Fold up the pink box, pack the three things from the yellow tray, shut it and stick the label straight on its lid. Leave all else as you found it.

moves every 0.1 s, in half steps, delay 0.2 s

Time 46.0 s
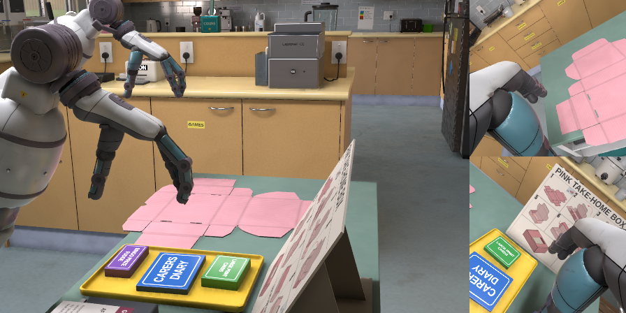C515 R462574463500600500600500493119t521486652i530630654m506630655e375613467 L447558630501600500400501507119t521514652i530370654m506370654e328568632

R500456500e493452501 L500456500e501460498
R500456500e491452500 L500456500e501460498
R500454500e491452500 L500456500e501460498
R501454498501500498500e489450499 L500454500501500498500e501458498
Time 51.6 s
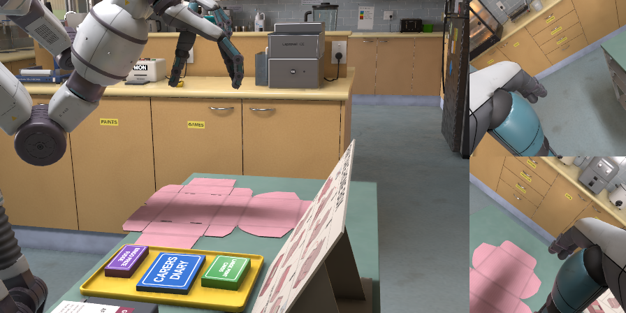C515 R486543564499600500599501487119t521486652i530630654m506630655e389574570 L481526731500600500401500513119t521514652i530370654m506370654e362535737

B504528498
B503526498
B503524498
B503522499
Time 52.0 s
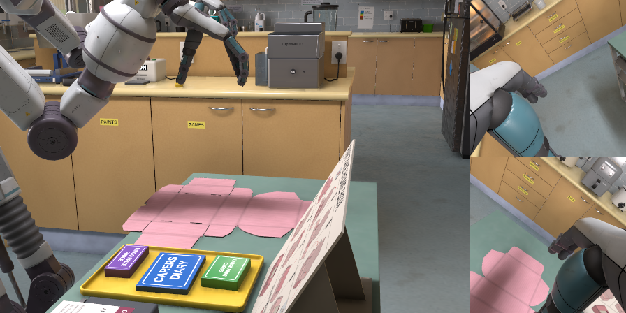C515 R489543575499600500599501486119t521486652i530630654m506630655e392574582 L486526742500600500401500513119t521514652i530370654m506370654e367535749

B502520499
B502517499
B502514499
B502512499
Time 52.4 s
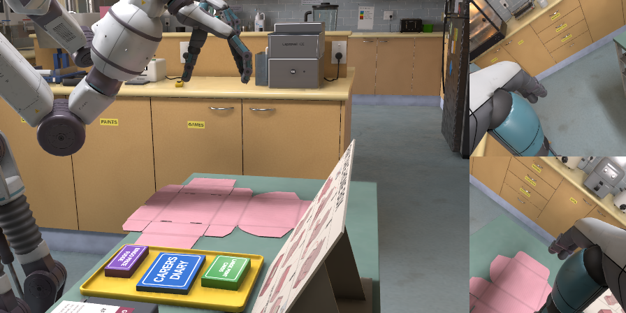C515 R492543583499600500599501486119t521486652i530630654m506630655e394574591 L489526751500600500401500514119t521514652i530370654m506370654e370535759

B501510499
B501508499
B500505500
hold
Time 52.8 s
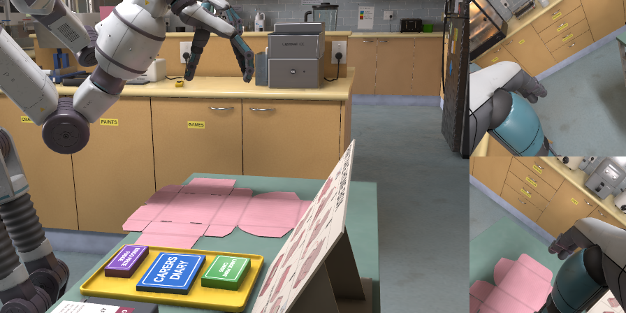C515 R493543587499600500599501486119t521486652i530630654m506630655e396574596 L491526755500600500401500514119t521514652i530370654m506370654e372535764

hold
hold
hold
hold
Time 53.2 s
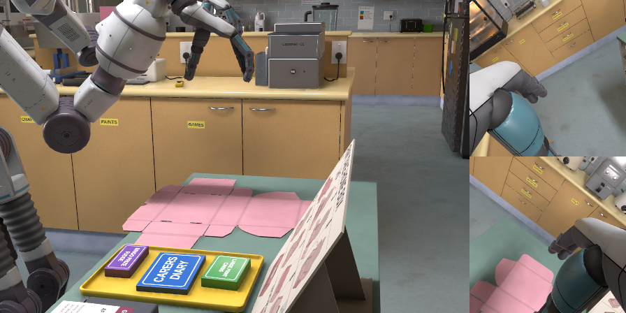C515 R493543588499600500599501486119t521486652i530630654m506630655e396574598 L491526756500600500401500514119t521514652i530370654m506370654e372535765

hold
hold
hold
hold
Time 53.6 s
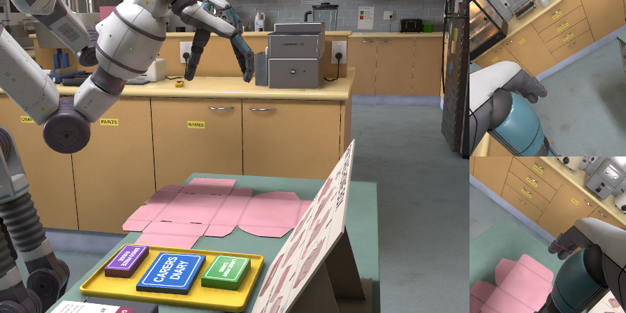C515 R493543588499600500599501486119t521486652i530630654m506630655e396574598 L491526756500600500401500514119t521514652i530370654m506370654e372535765

E496501
E478508
E447518
E413530
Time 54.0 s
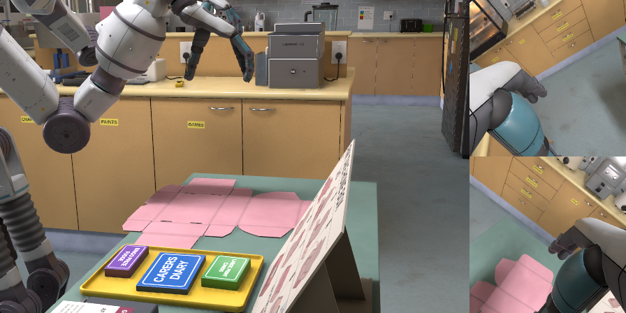C515 R493543588499600500599501486119t521486652i530630654m506630655e396574598 L491526756500600500401500514119t521514652i530370654m506370654e372535765

E385539
E372544
E375543
E395536
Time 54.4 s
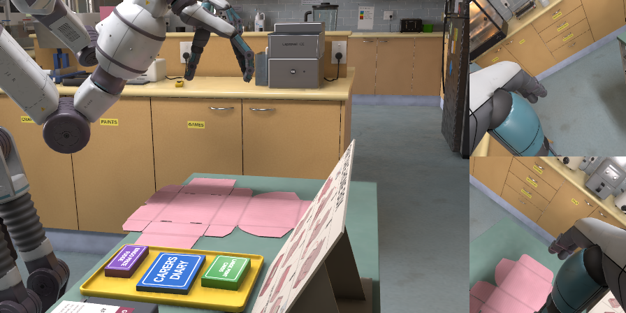C515 R493543588499600500599501486119t521486652i530630654m506630655e396574598 L491526756500600500401500514119t521514652i530370654m506370654e372535765

E428525
hold
hold
hold
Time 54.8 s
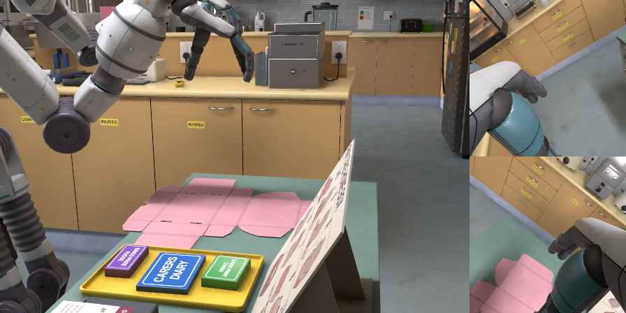C515 R493543588499600500599501486119t521486652i530630654m506630655e396574598 L491526756500600500401500514119t521514652i530370654m506370654e372535765

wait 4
Li499500500m500502500
Li497500500m500524498
Li494500500m500554482
Li493500499m502567454
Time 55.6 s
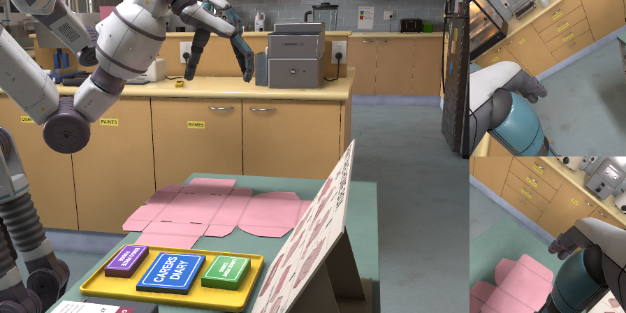C515 R493543588499600500599501486119t521486652i530630654m506630655e396574598 L491526756500600500401500514119t521514652i530370654m506370654e372535765

Lm503550448
Lm502523462
Lm501506484
Lm500502492
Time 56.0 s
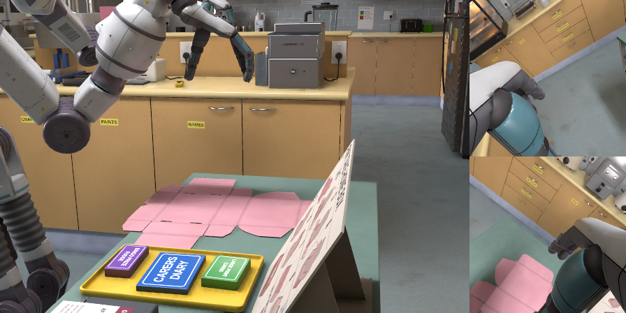C515 R493543588499600500599501486119t521486652i530630654m506630655e396574598 L491526756500600500401500514087t521514652i523373654m507440614e372535765

Lm500500494
Ri499500500m500498500
Ri497500500m500476498
Ri494500500m501446482
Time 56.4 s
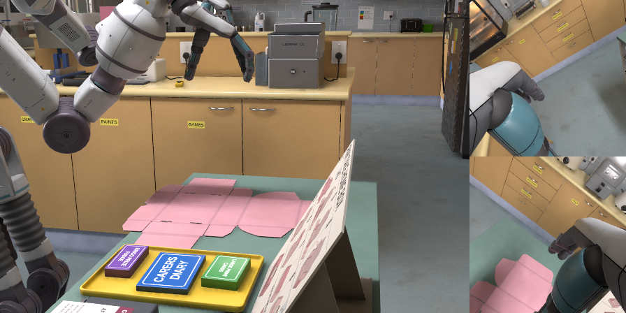C515 R493543588499600500599501486119t521486652i530630654m506630655e396574598 L491526756500600500401500514084t521514652i522375654m508446595e372535765

Ri493500499m502432454
Rm502450448
Rm502477461
hold
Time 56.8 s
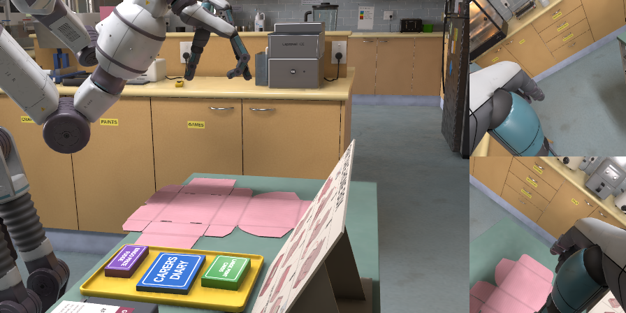C515 R493543588499600500599501486096t521486652i524628653m507577636e396574598 L491526756500600500401500514084t521514652i522375654m508445593e372535765

Rm501498492
Ri499499500m500500494 Li499501500
R489508489500496500500t500503501i499496500e497514471 L495510472t500497501i499504500
R471522473499490503500t500507501i499493500e489532427 L486526430501502502500t500493501i500507500
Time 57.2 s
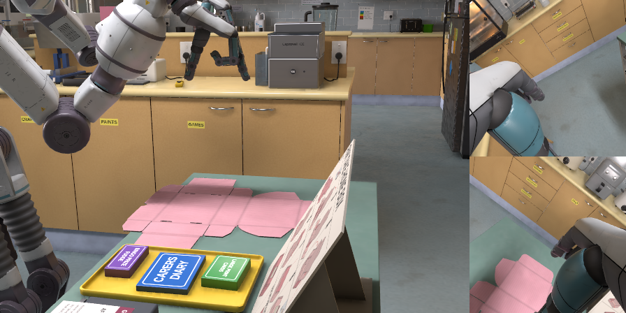C515 R493543588499600500599501486083t521486652i522625654m508554598e396574598 L491526756500600500401500514084t521514652i522375654m508445593e372535765

R459534459500486504500t500510501i500493499e483544397 L480538400502502504500t500490501i500507499
R457534455502484504500t500511501i500493499e479540387 L480536391502502504500t500489501i500507499
R458536457502482504500t500510500i500493499e475536383 L479538392500502504500t500490500i500507499
R459534459500482504500t500511500i500492500e470528382 L480538396500502504500t500489500i500508500
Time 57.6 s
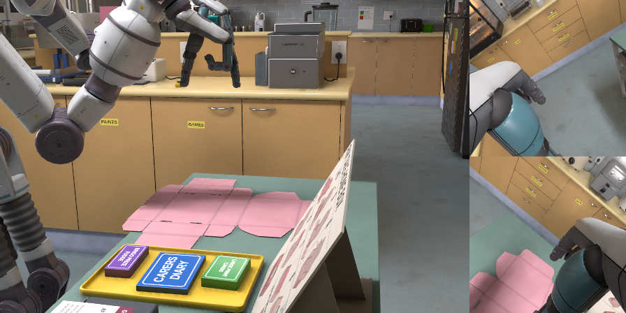C515 R488547584498600499600502491072t522493653i521616655m508555593e394580585 L488531744499600501401499515072t522507653i522384655m508445593e370539763

R457536459500484506500t500511500i500490497e466524382 L481542397498502505500t500489500i500510496
R457534459502484506500t500510499i500495500e463518381 L481540397500502504500t500490499i501511491
R456536458502484506500t500508496i500495496e459512381 L478540394500502504500t500490493i500507492
R456534458500484504500t500504500i500494498e455506378 L479538394500502504500t501489487i501504492
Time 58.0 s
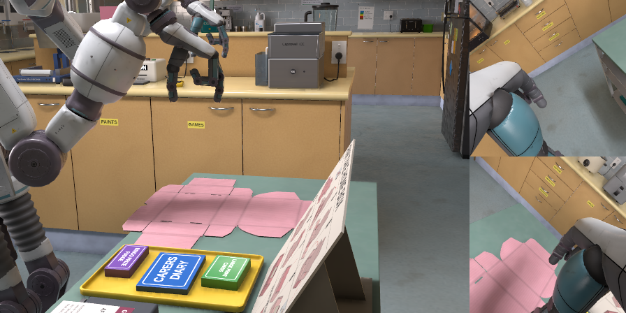C515 R479555575495600498600505504054t522506653i521606654m508555593e387586560 L484540721496600501401496516054t522494653i522394654m508445593e370543761

R457534459500482504500t500514500i502482494m500500497e451498377 L480538396500502504500t502492495i500503499m500500499
R457536459502482506500t500500499i500501498m500500501e446492377 L480540396500502504500t501489503i503514493m500500496
R459534459502484506500t500506499i500498499m500500499e442490398 L480538396499502503500t500502500i500501497m501500500
R456536458502484506500t501512499i501493498m500500497e438496430 L480540396499502503500t500499496i500499500
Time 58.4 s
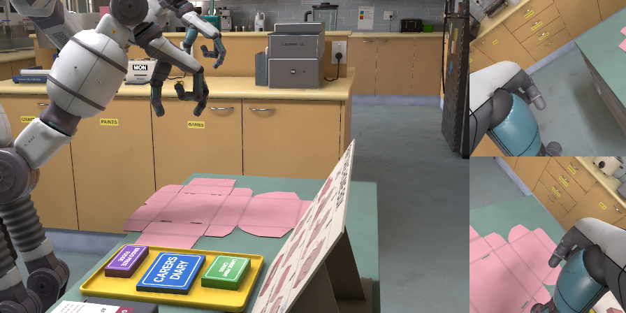C515 R469562566493600496598508516040t522515652i522596650m508555592e378588534 L479548698493600502402492517036t523480644i523403644m508445593e374546758

R457534459502484504500t500496499i500505501m500500501 L480538396500502504500t500492493i500503501m500500499
R457536459500484504500t500499501i500501500m500500501 L480540396498502505500t499503497i499497500m500500501
R458532461500484504500t500503500i500497500m500500498 L480536396499504503500t499502500i500500499m499500500
R457534459500484506500t500512500i501487498m500500496 L480540396500504504500t500497499i500504497m500500498
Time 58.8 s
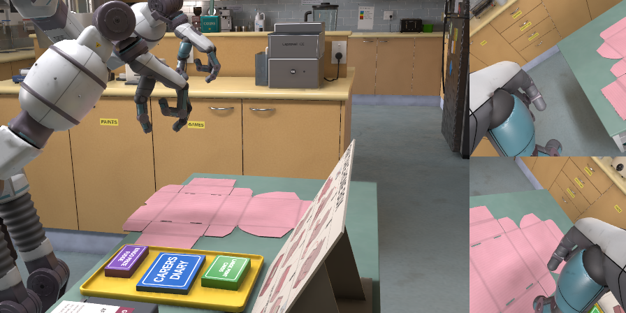C515 R460570557490599496596511527027t522525651i523590648m508555590e365587517 L475557676490599503402490518031t523477643i523407643m509445592e382552751

R470526469502488504500t501510499i501491498 L480540396500502504500t501503497i500497499m500500501e539552427
R488512486i500497499m500500496 L480538396500502504500t501503497m500500501e535554423
Rt500499500i500502500m500500496 L480538396
L481540397500502504500
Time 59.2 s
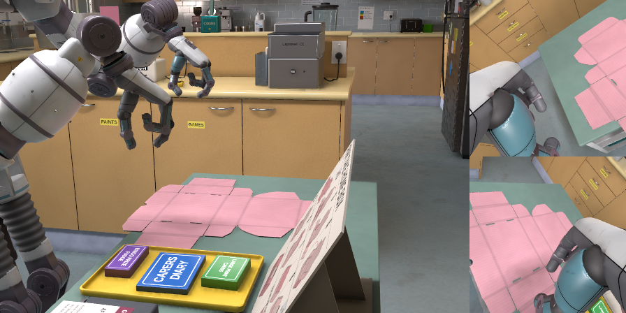C515 R452576550487599495592514537022t522528652i523586648m508554589e352586509 L471565656487599503403487519028t522476642i524410641m508445591e391562738

Rt500497501i500503501m500500496 L481540397500502504500
Rm500500496 L480538396500502504500
Rt500498500 L485528422
Rm500501497 L492512464
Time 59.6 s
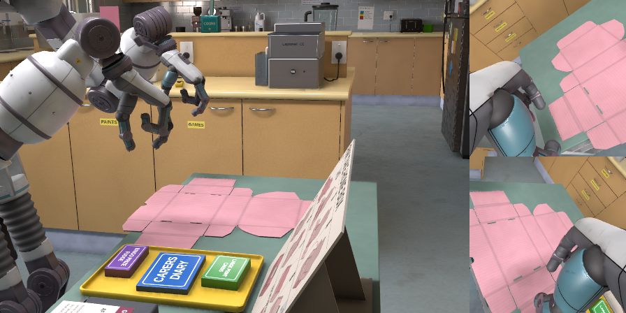C515 R451576549487599495591514538022t522529651i523587648m508554584e352586509 L467573634484599504403484521036t523480640i523404641m508445593e398572720

L498502496
R499500503m500501498
Rt500501500
hold
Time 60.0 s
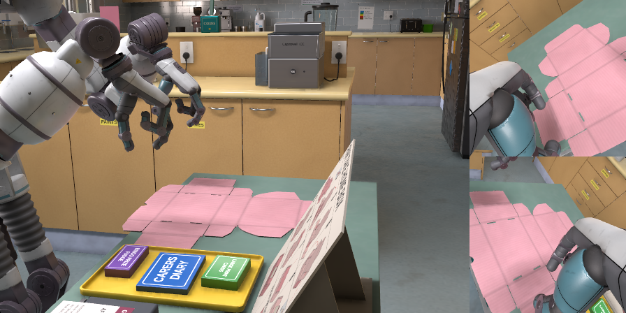C515 R451576549487599495592514538025t522527652i523588649m508555580e352586509 L464578620483598504404483521036t523480640i523404641m508445593e400576712

hold
R501500497
hold
R500500500
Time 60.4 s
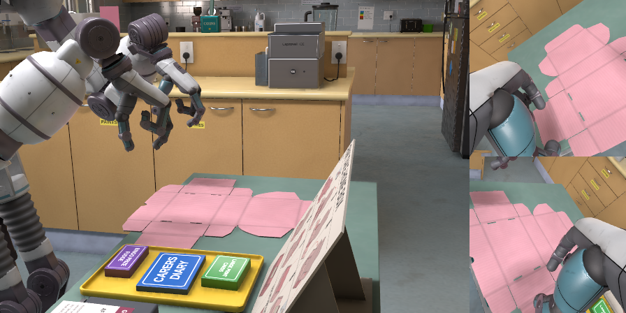C515 R451577549487599495592514538025t522527652i523588649m508556579e351586509 L464578621483598504404483521036t523480640i523404641m508445593e400576712

hold
hold
R520520518502484499500t500499500 L488518492498498486500t499502503i499498503
R539538536503468497500t500491501i499508503m500499504 L474536485496494469500i499498504
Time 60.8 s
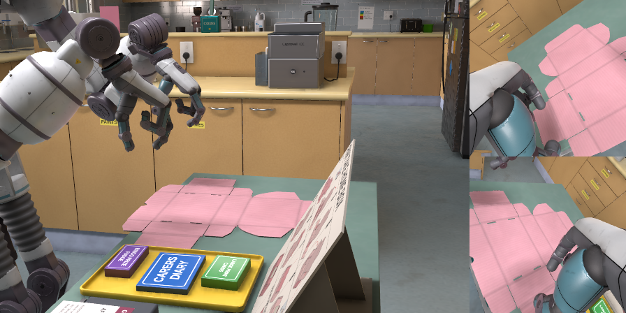C515 R451577549487599495592514538024t522527652i523588649m508556579e351586509 L464578621483598504404483521036t523480640i523404641m508445593e400576712

R546546543503462497500t499479502i498519506m500498509 L467546483495494463500
R546542543505462496500t499473501i498523505m500500510e527498508 L469540483493494462500
R546544542505462496500t499478501i499521503m500500508e528500510 L469542483493494462500
R545544540505462496500t500488500m500500506e532498508 L469544483493494462500
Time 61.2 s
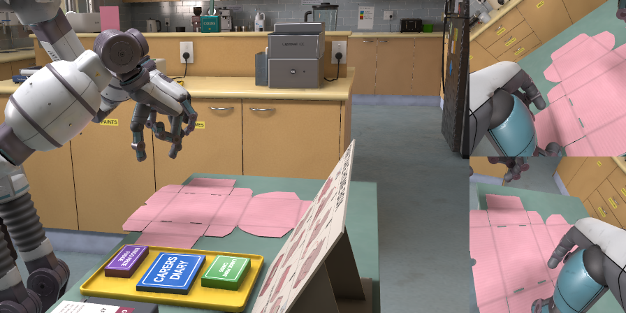C515 R458583555490599494583512554036t522519653i522597652m508554583e355586509 L461584618500600502402500518039t522482643i522402645m508445593e389578716

R545546540505462496500i500506500 L469546483493494462500
R547542541506462493500 L471544482495494461500e412506513
R546546542507462495500 L468550481495494461500e414506506
R546546542505462496500 L469552483493494464500e416506501
